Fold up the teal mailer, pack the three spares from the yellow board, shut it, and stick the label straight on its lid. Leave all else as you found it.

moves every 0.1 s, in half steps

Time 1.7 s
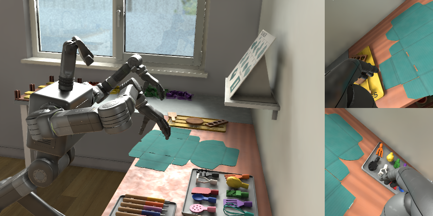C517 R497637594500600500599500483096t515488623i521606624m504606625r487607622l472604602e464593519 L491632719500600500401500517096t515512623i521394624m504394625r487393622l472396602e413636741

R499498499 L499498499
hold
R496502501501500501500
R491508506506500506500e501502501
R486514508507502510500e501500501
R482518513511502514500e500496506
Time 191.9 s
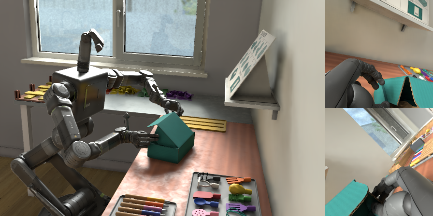C517 R499654625599496484483474405002t515539624i524556626m506555623r490543556l478541551e413665594 L522647691501547412404525512034t515478624i524428625m507428625r490460566l478461559e476626811

L499458482535504507500t500517500i500483500m500483500
L499454479540506509500t500518500i500482500m500482500
L500448475544506510500t500518500i500483500m500482500e543430458
L496444465551508512500t500517500i499485501m500482500
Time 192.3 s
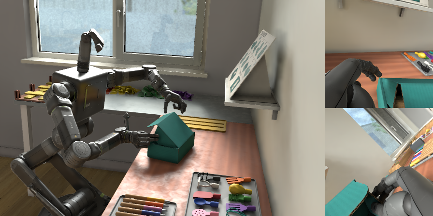C517 R499654625599496484483474405002t515539624i524556626m506555623r490543557l478541551e413665594 L522640687494569428403514521078t515500624i524406625m507406626r490460566l478461559e483615806

L495440455557508512500t500512500
L490446439562512512500i500494500
L485460419564514510500
L479478402562518509500t500501500
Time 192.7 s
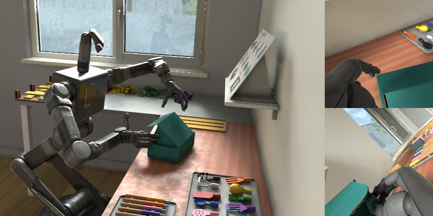C517 R499654625599496484483474405002t515539624i524556626m506555623r490543556l478541551e414665594 L520632676484591462405496531096t515508624i524399626m507397625r490460566l478461559e495598785

L475492387561518507500e535426311
L472504381558520505500e515440302
L471508380557520503500e493454299
L475508398548518503500e481476325
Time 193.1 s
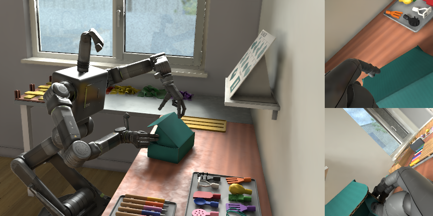C517 R499654625599496484483475405002t515538624i524556626m506555623r490543556l478541551e413665594 L515633655477597502410478538096t515509624i524399626m507397625r490460566l478461559e499586747

L483504441e482488397
Le492494466
hold
R500500503
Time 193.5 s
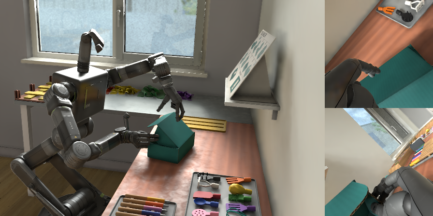C517 R499654625599496484484475405002t515538624i524555625m506555623r490543557l478541551e414666594 L514633650477597510411475539096t515509624i524399626m507397625r490460566l478461559e497584735

hold
L500498500500500500500
L499508501
L500526503501500501500
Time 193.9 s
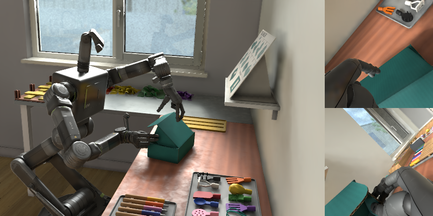C517 R499654625599496484484474405002t515538624i524555625m506555623r490543557l478541551e414665594 L514633650477597510411475539096t515509624i524399626m507397625r490460566l478461559e497585735

L501542507501500504500
L501544507
L500538506500500500500
L496530504499500496500
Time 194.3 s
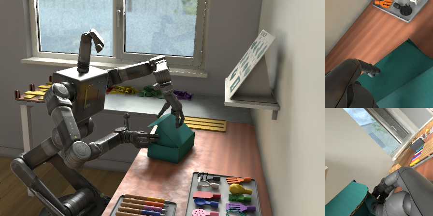C517 R499654625599496484484474405002t515538624i524555625m506555623r490543557l478541551e414665594 L514643651475596511412473539096t515509624i524399626m507397625r490460566l478461559e499589735

L494522503497500494500
hold
hold
hold
R500500503497498500500t499503499i500496499 L499504501500500500500i500502500m500505500
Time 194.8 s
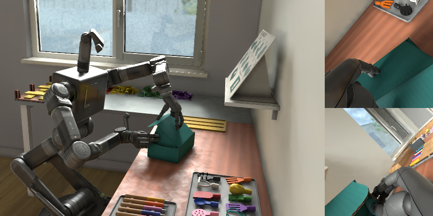C517 R499654625599496484484474405002t515538624i524555625m506555623r490543557l478541551e413665594 L514644651478597509411476539096t515510624i524398626m507397625r490460566l478461559e499590736

R500500503496496501500t500501500i500499500e486506500 L499504501500500497500i500508500m500510500
R499500501494496503500t500499500i500501500m500501500e480508500 L497504503499500496500i500509500m500512500
R499498501491494503500t500498500i499501500m500502500 L496506504499500496500t501500500m500512500
R500498500493494501500t499497500i499502500m500503500e483506497 L494506503499500496500i500510499m500511500
